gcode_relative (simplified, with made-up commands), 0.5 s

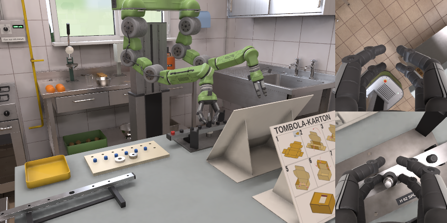R 576 -74 95, 43 -25 -87, -50 -86 0, 18, tips 18 -17 147, 18 17 147, -18 21 146, -18 -24 147. L 506 413 141, 25 24 -94, 71 -70 1, 17, tips 18 16 146, 18 -17 147, -18 -16 147, -18 17 147. Base. Camera 1503 -951 554, -79 54 -31, 57 82 -1

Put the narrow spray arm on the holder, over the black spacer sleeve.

T1 G91 G1 X-26.5 Y12.9 Z53.7 A0.3 B0.4 C-1.0 S49.3
T1 M100 (thumb) 0.0 -3.2 -1.0
T1 M100 (index) 0.0 3.4 -0.1
T1 M100 (middle) 0.0 2.8 0.0
T1 M100 (ring) 0.0 -2.5 0.0
T2 G91 G1 X-4.6 Y-3.7 Z-1.0 A0.0 B0.0 C0.0 S16.9
